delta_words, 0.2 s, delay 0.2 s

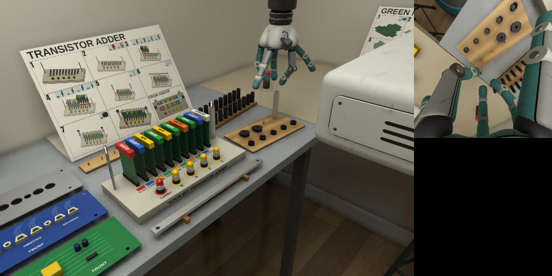R 186 300 846, -1 100 -1, -58 0 82, 30, tips 0 -23 147, 113 -37 129, 14 19 147, -14 19 147, -111 -36 130. Base. Camera 441, -2 50 86, 100 4 0

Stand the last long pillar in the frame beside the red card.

R right 7 down 23 away 6 cw 1 open 1t500500500i500500500m500500499r500500500l500500500 B500500500
